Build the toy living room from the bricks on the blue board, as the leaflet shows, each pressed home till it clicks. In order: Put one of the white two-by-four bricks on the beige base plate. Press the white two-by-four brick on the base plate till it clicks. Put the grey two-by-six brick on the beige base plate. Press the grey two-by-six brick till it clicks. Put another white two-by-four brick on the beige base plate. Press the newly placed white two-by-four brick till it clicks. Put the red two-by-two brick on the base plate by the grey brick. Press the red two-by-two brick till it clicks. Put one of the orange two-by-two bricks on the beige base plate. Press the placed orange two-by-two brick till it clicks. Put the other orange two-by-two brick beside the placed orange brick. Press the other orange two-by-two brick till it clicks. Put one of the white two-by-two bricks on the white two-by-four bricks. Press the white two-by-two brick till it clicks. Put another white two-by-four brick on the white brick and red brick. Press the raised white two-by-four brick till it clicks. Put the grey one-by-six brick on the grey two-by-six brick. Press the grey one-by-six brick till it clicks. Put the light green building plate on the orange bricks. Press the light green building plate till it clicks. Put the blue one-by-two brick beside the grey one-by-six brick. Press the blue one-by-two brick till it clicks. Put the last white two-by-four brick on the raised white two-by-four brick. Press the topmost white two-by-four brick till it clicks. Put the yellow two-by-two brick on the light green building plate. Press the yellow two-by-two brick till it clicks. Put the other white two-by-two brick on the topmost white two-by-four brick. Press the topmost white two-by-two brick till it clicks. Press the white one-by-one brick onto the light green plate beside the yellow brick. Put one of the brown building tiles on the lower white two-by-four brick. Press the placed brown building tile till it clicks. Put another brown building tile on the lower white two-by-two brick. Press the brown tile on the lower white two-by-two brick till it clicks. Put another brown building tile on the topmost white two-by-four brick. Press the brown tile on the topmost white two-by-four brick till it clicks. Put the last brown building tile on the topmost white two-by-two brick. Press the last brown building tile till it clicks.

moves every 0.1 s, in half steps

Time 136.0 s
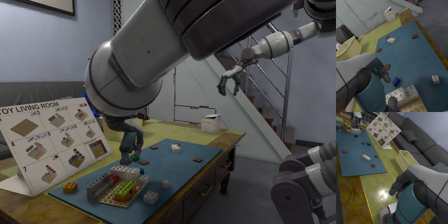C509 R594522584500600500402500481050t522523653i530593655m506593654e720423569 L470569425500600500470500405024t524473633i525411636m509446593e510476308

L502500536499564498500
L503500538499564498500
L503502538499564498500
L502502536497566500500
L502504536497566500500e464528588
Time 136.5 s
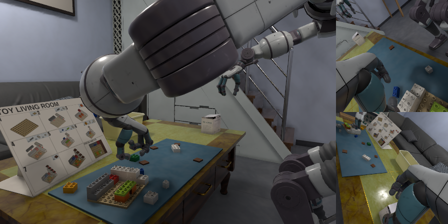C509 R594522584500600500402500481050t522523653i530593655m506593654e720423569 L471570434500600501423500436024t524473633i525411636m509446593e503488326

L503506538497564500500e463522591
L502508536497564500500
L503516530497552500500
L501522522497538500500
L501520512498520501500
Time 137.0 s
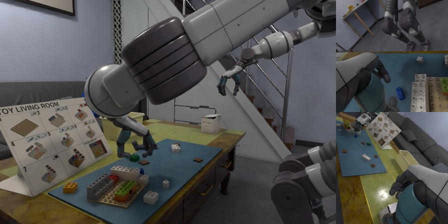C509 R594522584500600500402500481050t522523653i530593655m506593654e720423569 L471574441500600500403500475024t524473633i525411636m509446593e497493345

L501508504500508500500
hold
hold
hold
Le493490500
Le483472501
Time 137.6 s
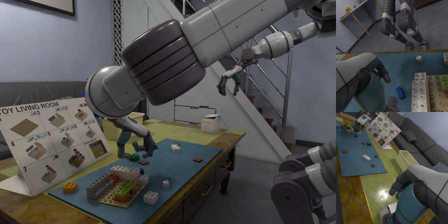C509 R594522584500600500402500481050t522523653i530593655m506593654e720423569 L471574441500600500403500476024t524473633i525411636m509446593e496493347

L498500501e473458501
Le471452502
Le472452503
Le474454505
Le475454507
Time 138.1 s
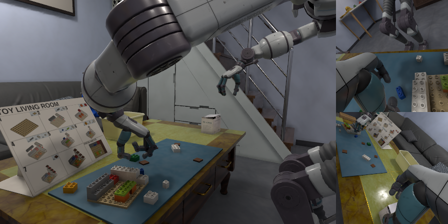C509 R594522584500600500402500481050t522523653i530593655m506593654e720423569 L471574441500600500403500476024t524473633i525411636m509446593e489481347

Le473452508
Le474452509
L500498500e478456511
Le478454514
Le479454516
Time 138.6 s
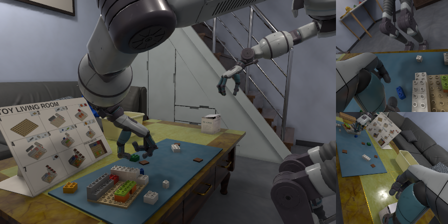C509 R594522584500600500402500481050t522523653i530593655m506593654e720423569 L471574442500600500403500476024t524473633i525411636m509446593e483470350

Le481456517
Le482456519
Le481456522
L500500500e481456525
Le482456526
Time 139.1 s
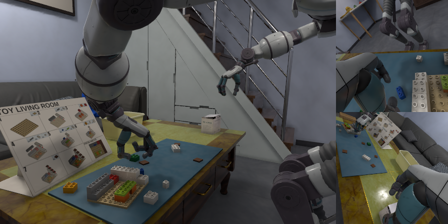C509 R594522584500600500402500481050t522523653i530593655m506593654e720423569 L471574442500600500403500476024t524473633i525411636m509446593e478458354

Le483458528
hold
hold
hold
hold
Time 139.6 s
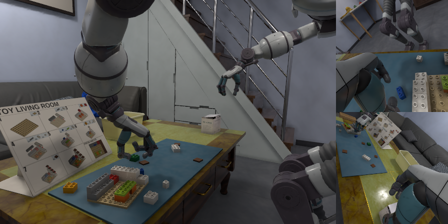C509 R594522584500600500402500481050t522523653i530593655m506593654e720423569 L471574442500600500403500476024t524473633i525411636m509446593e476453358

L505514496e499502506
L511530494e500510507
L512544493e502520509
L512546493e503524508
L509542496
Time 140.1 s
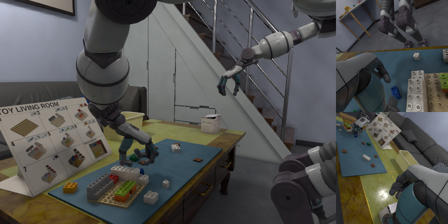C509 R594522584500600500402500481050t522523653i530593655m506593654e720424569 L473582440500600500403500476024t524473633i525411636m509446593e477456359

L503532498t500498500i500502499
L502518499t500495500i501506499
hold
hold
Lt500498500i500504500
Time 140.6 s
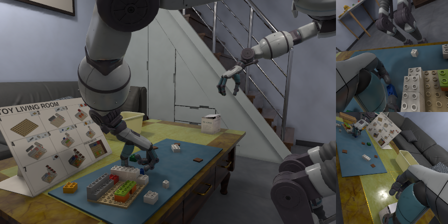C509 R594522584500600500402500481050t522523653i530593655m506593654e720423569 L474586440500600500403500476016t524468633i526417635m509446593e477459360

Li500504501
Lt500499500i500504501
Lt500497500i500501500
Lt500496500i500499500
Lt500498499i500503499m500500499
L500500500t501497498i501505498m500500497
L500486500t501497498i501507498m500501496
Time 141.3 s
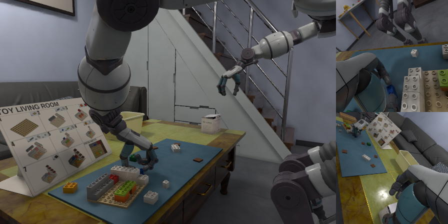C509 R594522584500600500402500481050t522523653i530593655m506593654e720423569 L474586440500600500403500476013t524466633i526420635m509446592e477459360

L500470500t501495498m500500496
L499458498500498500500i501507498m500500496
L496458495500496500500t500494498i501508497m500500496e498470481
L493460490500490500500m500500496
L489460486500486500500t500493497i502509496
